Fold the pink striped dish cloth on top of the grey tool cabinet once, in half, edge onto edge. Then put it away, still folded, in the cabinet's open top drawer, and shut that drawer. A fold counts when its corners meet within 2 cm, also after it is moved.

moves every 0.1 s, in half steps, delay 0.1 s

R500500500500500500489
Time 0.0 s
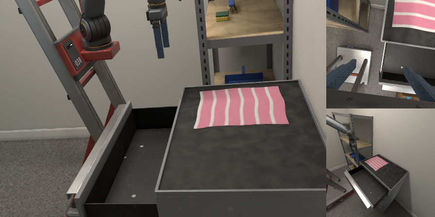C527 R486616606500600500485500401128e424507683

R514504497499502499500
R537510492499506496469
R565516487497512494500
R589522483496514490481
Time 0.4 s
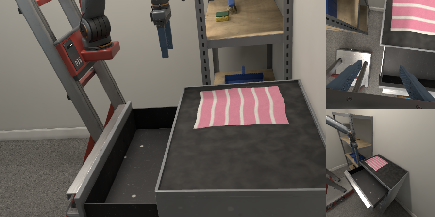C527 R491618604502600499482499402097e426508681

R604526480495516489500
R604526477493518487486
R606526477493520487500
R605526479495518486488
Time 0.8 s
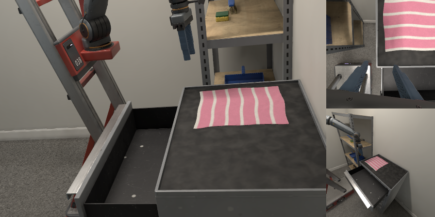C527 R513623600509599494469497405066e437514675

R606528480495518486500
R605526479495520486492
R606526477492518486500
R606526477492518486494
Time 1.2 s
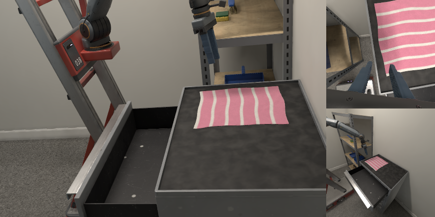C527 R536629595517598488456497410046e449522669

R606526480495518486500
R606526477495518486495
R604526477493518487500
R605526479493518487496
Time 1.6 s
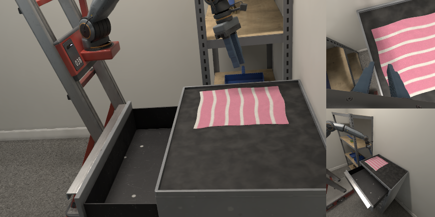C527 R559635590523595481444498417035e461534665

R606526477495516489500
R606526477495514489500
R589524480495512489500
R567516485494510491500
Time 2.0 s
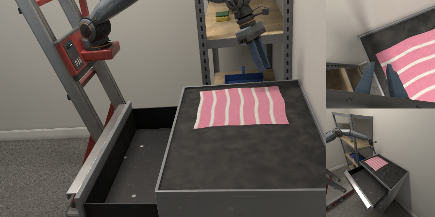C527 R582641585528593475434499425031e475552662

R541508491
hold
hold
hold
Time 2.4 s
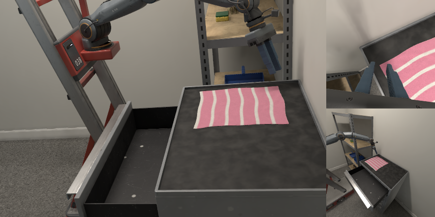C527 R589643584529592472431500427031e481562660

R500504497
R500518492
R502536487
R502544484
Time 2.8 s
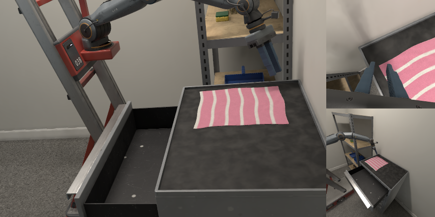C527 R589646582529591472432500427031e481563660

R502540484
R503534489
R503524494
R504520496
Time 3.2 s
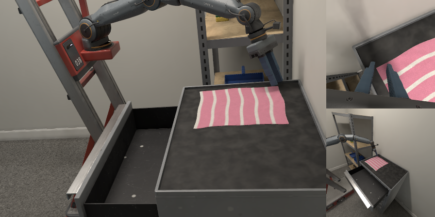C527 R590654580529591472432500427031e483570658

R504516496500500500492
R500512497
R496504496500500500484
R493504493
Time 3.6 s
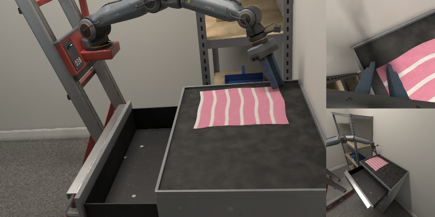C527 R590656579530591472432500427031e483572657

R493504493500500500482
R493504496
R493504496500500500495
R493504493
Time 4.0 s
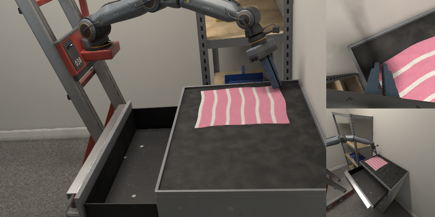C527 R589656577530591472432500427002e483571656

R494504494
hold
hold
hold
R486498483503508497500
